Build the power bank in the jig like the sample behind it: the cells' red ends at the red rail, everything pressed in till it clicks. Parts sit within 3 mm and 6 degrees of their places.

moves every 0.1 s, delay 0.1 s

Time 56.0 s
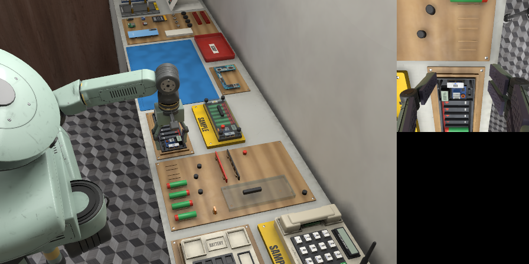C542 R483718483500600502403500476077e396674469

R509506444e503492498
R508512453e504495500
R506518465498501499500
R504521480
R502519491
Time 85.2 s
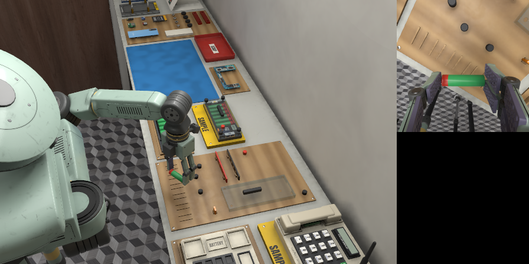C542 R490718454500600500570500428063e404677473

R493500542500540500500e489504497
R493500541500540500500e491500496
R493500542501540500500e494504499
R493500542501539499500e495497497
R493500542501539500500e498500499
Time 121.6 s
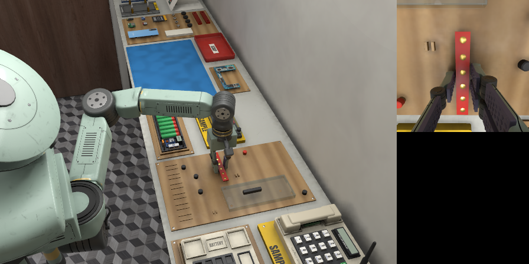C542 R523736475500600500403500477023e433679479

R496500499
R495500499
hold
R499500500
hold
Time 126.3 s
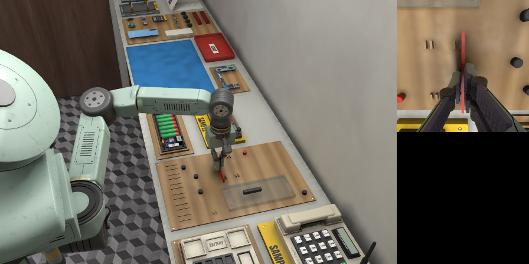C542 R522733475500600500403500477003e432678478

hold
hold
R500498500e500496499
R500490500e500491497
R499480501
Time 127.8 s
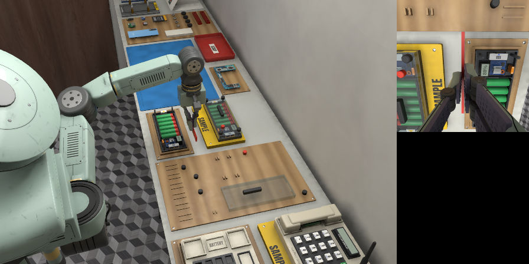C542 R498717510500600499403500477003e417675476

R472512542
R480519531
R490522516
R496519506
R500511500
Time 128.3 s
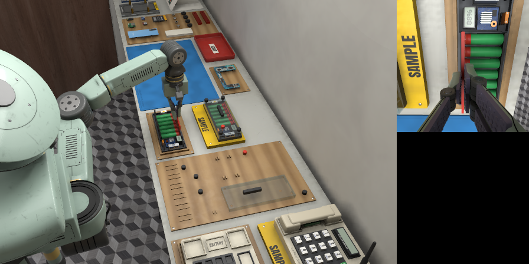C542 R485724529500600500403500477003e414681477

hold
hold
R500500500
hold
R501502500
R502504500
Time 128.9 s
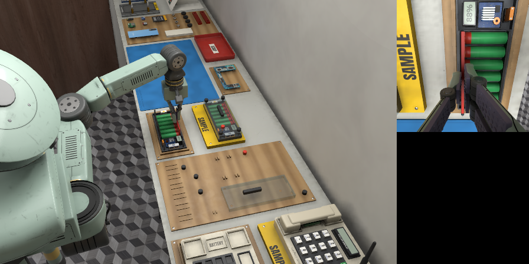C542 R485727529500600500403500477003e413682477

R502506500
R500507500
R500506500
R500505500
R500504500
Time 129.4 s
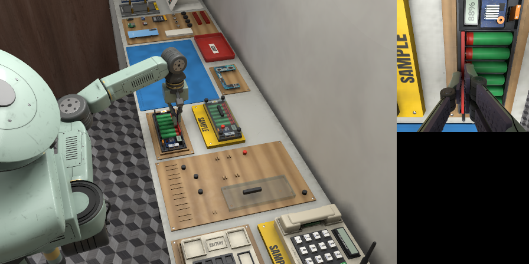C542 R486730529500600500403500477003e413683478

R500503500
hold
hold
R500500500500500500510
R500500500499500500503
hold
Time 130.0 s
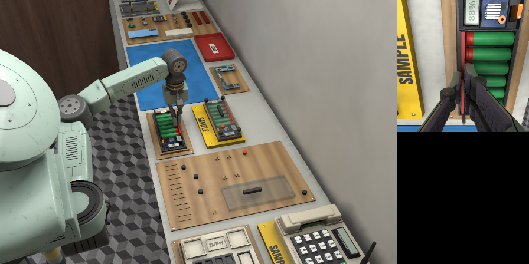C542 R486731529500600500403500477004e413684478

R501497500500500500500
R502495500
R505496501
R507499502
R506504501
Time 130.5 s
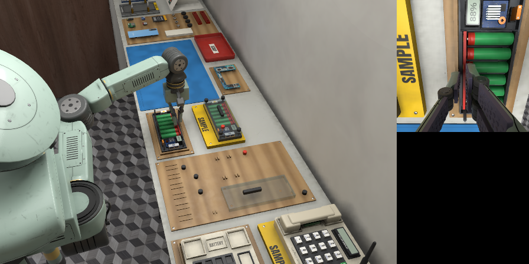C542 R487730529500600500403500477008e414683478

R503507500
R500510500
R500511500
hold
R500511500
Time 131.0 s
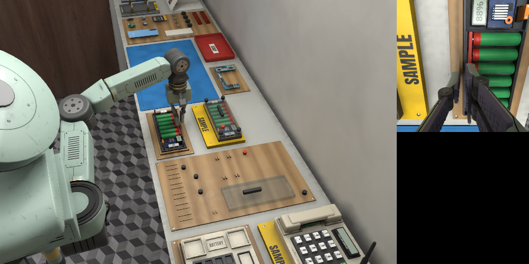C542 R488731529500600500403500477007e415684478

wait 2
R500505500
R500499500
R500488500
R502476497500499500500
R510470485500496500500
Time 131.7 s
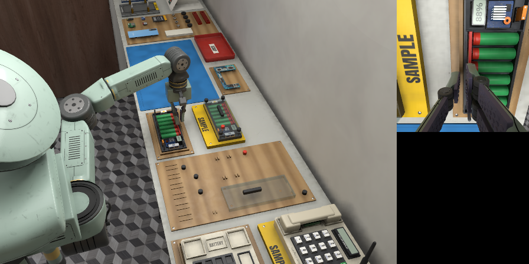C542 R488728529500600500403500477008e416683478

R521474472500492500516
R531482458500487500500
R536491450500482500500
R539497445500476500500
R539500445500470500500e516485497
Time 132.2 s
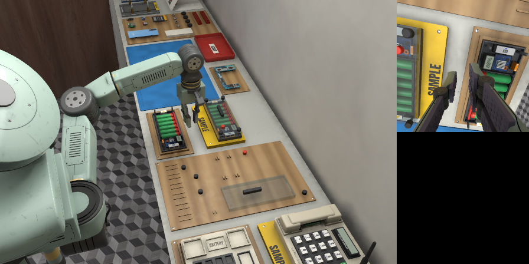C542 R501718511500600500410500457022e419676477

R541500444500465500500e521482496
R539500445499462500500e525485496
R540500444499459499500e529494499
R540501445499459499500e532499500
R541500444500460499500e537504501
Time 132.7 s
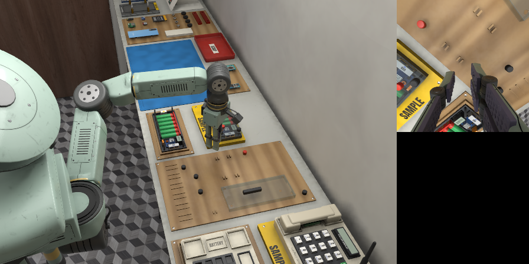C542 R521718483500600500454500411024e431669475

R539500445500462500500e540499497
R538501447500467500500e542503496
R537501448499472500500e543503494
R532505455499478499500e537502493
R526509464500484499500
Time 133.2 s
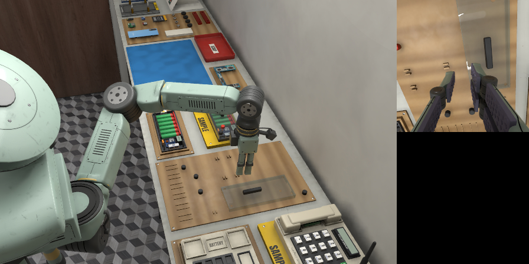C542 R541719455499600500510500401024e452670473

R517514476500490500500
R510515487500495500500
R504510496
R500504499499499499500
hold
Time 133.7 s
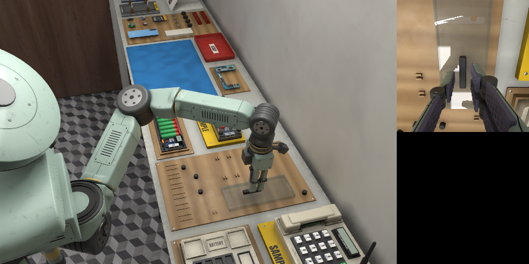C542 R548724446499600500523500403024e461670471

hold
R500505500500500500500
R500511500
R500514500
R500513500
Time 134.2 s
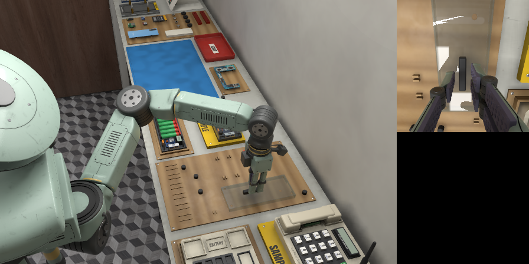C542 R547727446500600499524500403024e461671472

R500510500
R500506500500500500476
hold
hold
hold
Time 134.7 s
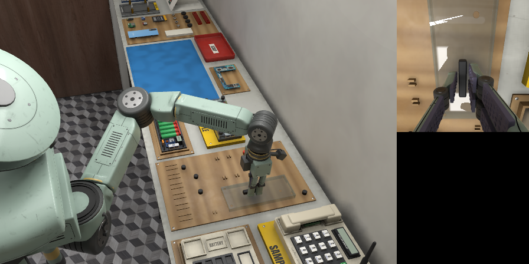C542 R547731446500600500524500403013e461673472

hold
hold
hold
hold
R500498500
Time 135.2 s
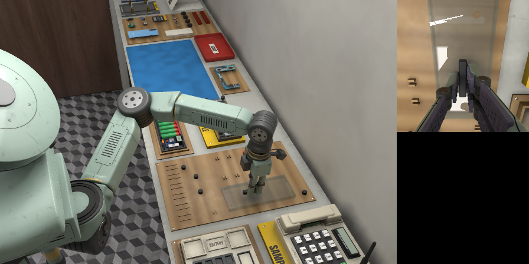C542 R547731446500600500524500403011e461673472

R500490500
R499479501
R496467504
R490461511501503500500
R478467526500508500500
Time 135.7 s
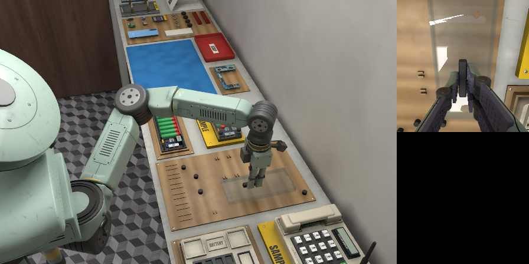C542 R546721447500600500524500403011e460670471

R465478541500513500500
R456490550499519500500
R454497551500525501500
R454500552500531501500
R454501553501536501500
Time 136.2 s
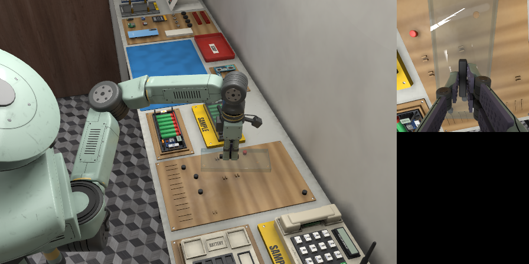C542 R527713469500600500492500400011e441670475

R454501553500540500500
R455500551500541500500e462508500
R455500551501541500500e464503497
R455500552501540500500e467498494
R454500553500538500500e471498494
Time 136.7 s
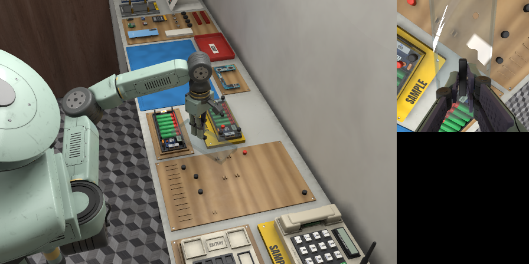C542 R504713495500600500430500429011e421677477

R454500553500534501500e476502495
R456502550501527500500e481502496
R459506547501522500500e483498494
R467513537501515500500e487500496
R476520528501509501500
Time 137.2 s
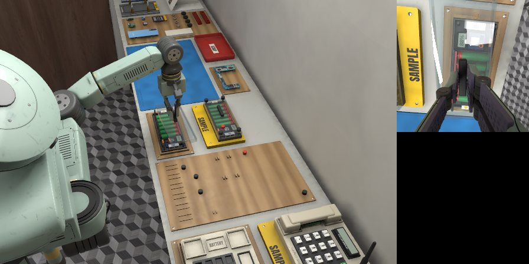C542 R482715521500600499404500471011e409677475

R489523515501504500500
R497520505
R500512500
hold
hold
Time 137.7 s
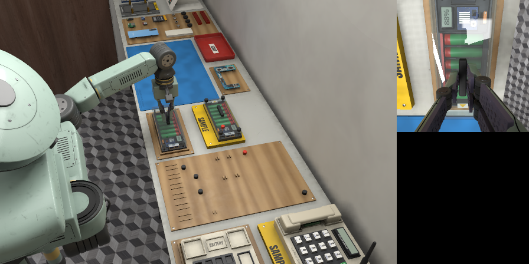C542 R477724526500600500403500477011e405681475

hold
R500502499501500501500
R500504499503500501500
R500505500
R500505500
R500506500
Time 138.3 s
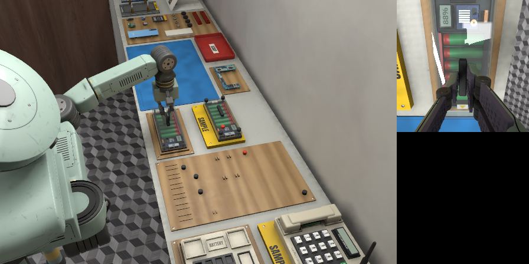C542 R477725526499600502403500477011e404681475

R501506500
R500506500
R501506500
R500505500
hold
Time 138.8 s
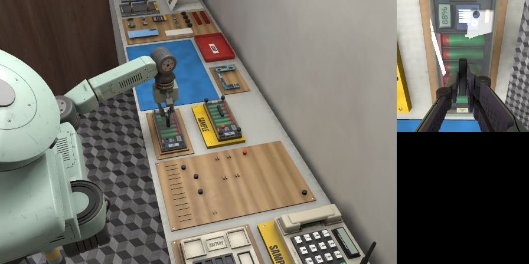C542 R477727526500600502403500476011e404683475

hold
R500502500
R500500500501500501510
R500500500501500501508
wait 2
R501498500
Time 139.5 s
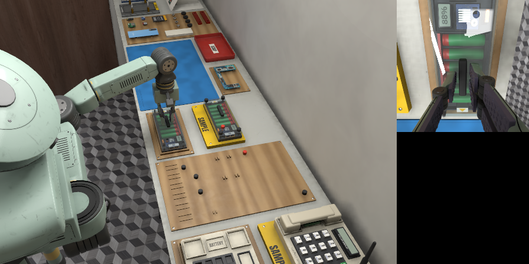C542 R477727526499600502403499476019e404682475

R502488499499500499500
R507478497497500499500
R521478490498497499500
R538485482499494500507
R553492474500490500500
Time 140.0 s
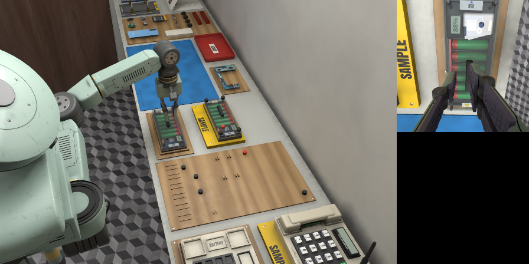C542 R483720523500600500403500474019e408679475

R559497471500486500500
R560500470500481500500
R561500470500477500500
R562500470500474500500
R562500469500472500500
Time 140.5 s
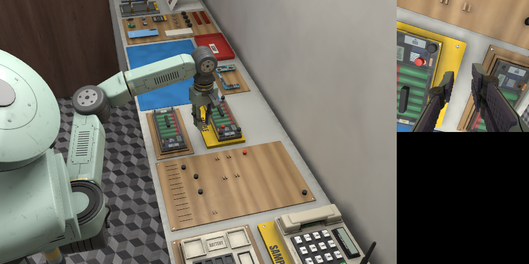C542 R513719508499600500416499446026e428675477

R561501470500474499500
R557503472500478499500
R549510476500483499500
R540516481501488500500
R524520489501492500500
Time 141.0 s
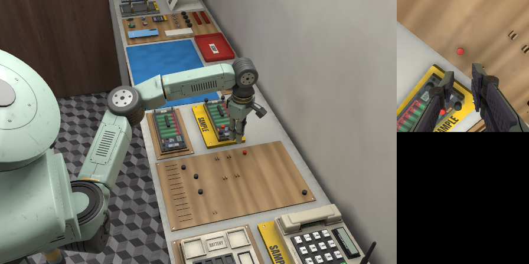C542 R541721494499600499443499418026e453674475

R512519494500496499500
R502512499500498499500
R500505500
hold
hold
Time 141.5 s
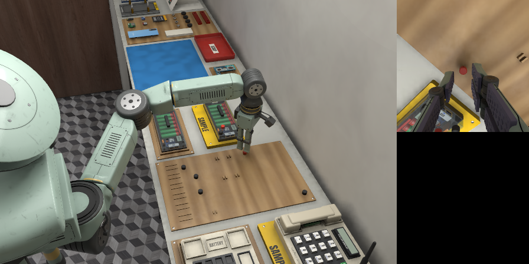C542 R546727492500600500448500414026e458677474

R500506500
R500512500
R500516500
R500515500
R500510500
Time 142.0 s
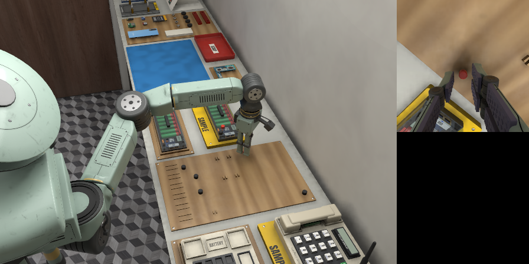C542 R546732492500600500448500415026e458679475

R500506500500500500474
R500502500
hold
hold
hold
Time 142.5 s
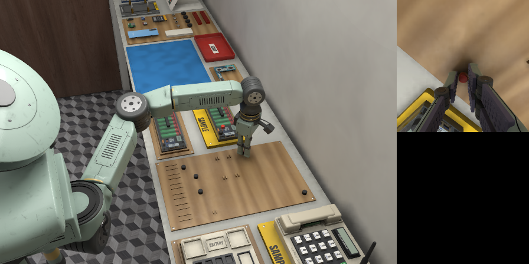C542 R546734492500600500448500415012e458680476

hold
hold
hold
R500499500
R500490500
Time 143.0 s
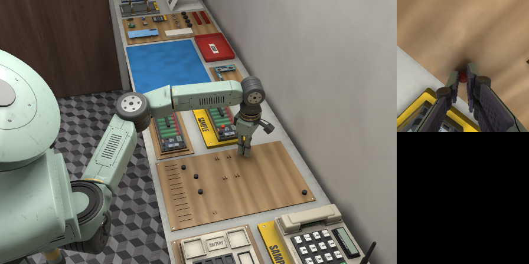C542 R546734492500600500448500415011e458680476

R499479500
R491469501
R479466504
R460474508
R444484511
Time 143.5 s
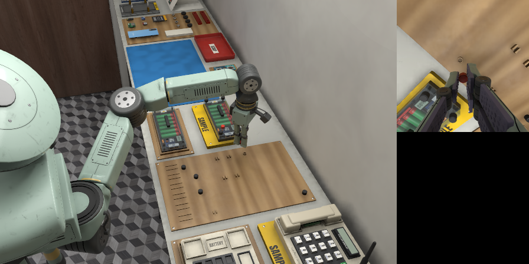C542 R541722493500600500448500415011e455675475

R434493512
R431498512
R432501512
R431501513
R434501512
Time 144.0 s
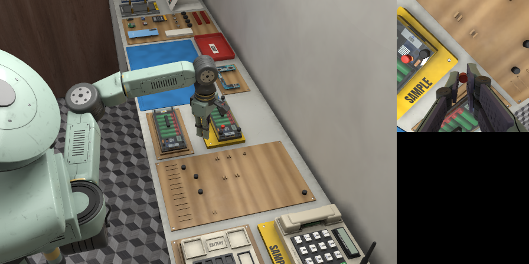C542 R508719499501600501448501415011e424672476

R435503511
R444507509
R457511508
R474515505
R487516503
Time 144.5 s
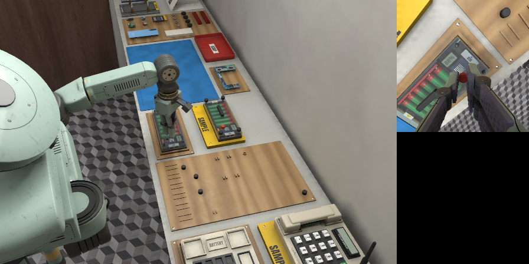C542 R480722504500600500448500415011e399675470

R497511501
R499505500
hold
hold
R500502500
R500504500
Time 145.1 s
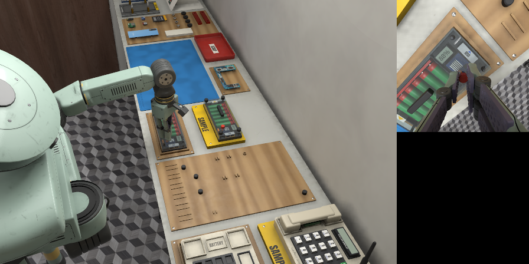C542 R478726504500600500448500415011e396677470

R500505500
R501504500
R500506500
R500507500
R500508500
